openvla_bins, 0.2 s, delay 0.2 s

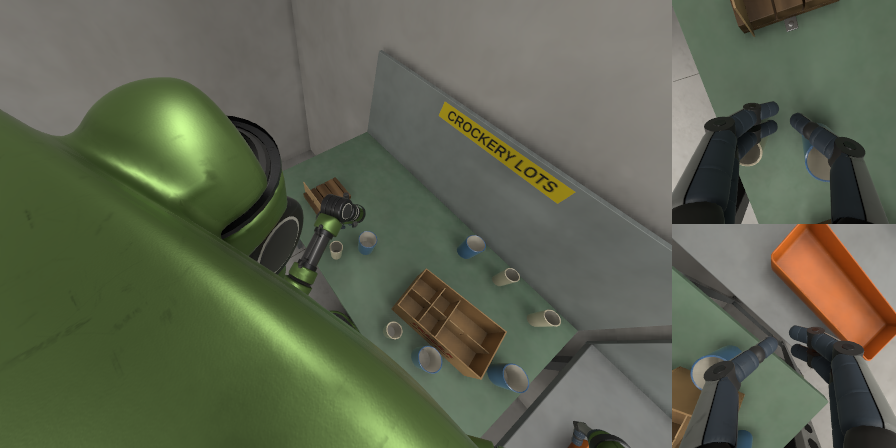R 593 548 542, 27 60 75, -15 80 -58, 13, tips 0 -16 146, 12 14 146, -12 15 146. L 43 -2 894, -13 25 96, 97 -16 17, 13, tips 0 15 145, 12 -14 146, -12 -14 146. Base. Camera 921, 0 -48 -88

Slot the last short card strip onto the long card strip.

128 128 128 128 128 128 26 128 128 128 128 128 128 128 128 128 101 101 145 130 117 111 26 128 128 128 128 128 128 128 128 128 128 128 128
